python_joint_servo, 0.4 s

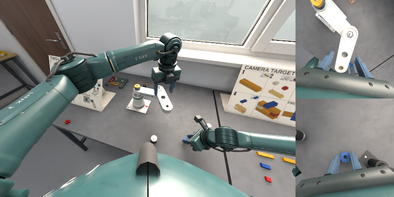R joints 59 71 -101 131 -146 45 42, 343 -206 20, 37 29 -88, 61 -79 0, 31. L joints 89 -2 -81 67 -95 97 82, 486 -75 222, 1 -1 -100, 23 -97 1, 66. Torso joints 400. Base. Head 0 45. Camera 111 0 550, 71 0 -71, 0 -100 0
right.servo_j([1.021, 1.233, -1.763, 2.282, -2.552, 0.784, 0.730])
right.gripper.move(0.031)
left.servo_j([1.549, -0.037, -1.416, 1.177, -1.659, 1.695, 1.438])
left.gripper.move(0.066)
torso.move(0.400)
base.move(0.000, 0.000, 0.000)
head.move(0.001, 0.787)

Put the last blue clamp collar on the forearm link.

right.servo_j([1.148, 1.253, -1.700, 2.365, -2.361, 0.896, 0.672])
right.gripper.move(0.021)
left.servo_j([1.537, 0.142, -1.402, 1.373, -1.649, 1.716, 1.636])
left.gripper.move(0.044)
torso.move(0.401)
